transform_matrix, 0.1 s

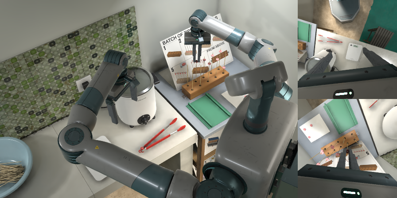R 554 -634 215, 1 0 -100, 88 48 1, 11. L 576 -36 411, 0 0 -100, 0 100 0, 128. Base. Camera -92 690 1518, 41 -54 -74, -85 -53 -8
right matrix: -0.475 0.880 0.010 0.554 0.880 0.475 -0.004 -0.634 -0.008 0.007 -1.000 0.215; gripper: 0.011
left matrix: -1.000 0.000 -0.001 0.576 0.000 1.000 0.001 -0.036 0.001 0.001 -1.000 0.411; gripper: 0.128
base: 0.000 0.000 0.000

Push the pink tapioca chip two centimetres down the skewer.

right matrix: -0.477 0.879 0.000 0.553 0.879 0.477 -0.001 -0.633 -0.001 0.000 -1.000 0.197
left matrix: -1.000 0.000 -0.002 0.577 0.000 1.000 0.001 -0.037 0.002 0.001 -1.000 0.411
